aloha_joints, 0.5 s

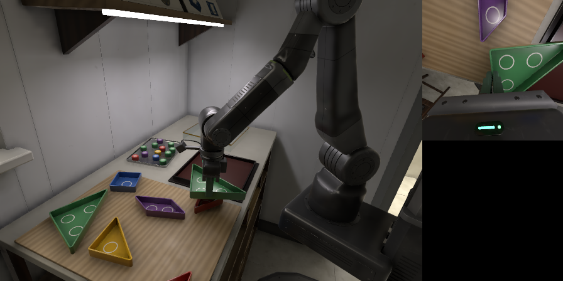R joints -56 32 105 1 43 9, 330 295 101, -1 1 -100, 72 -69 -2, 3. Torso joints 469. Base. Camera -76 727 548, 63 -66 -42, -71 -71 6
[-0.984, 0.552, 1.831, 0.022, 0.754, 0.161, 0.03, 0.469, 0.000, 0.000, 0.000]

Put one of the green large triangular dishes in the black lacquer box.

[-0.685, 0.525, 1.885, 0.003, 0.735, 0.565, 0.00, 0.469, 0.000, 0.000, 0.000]
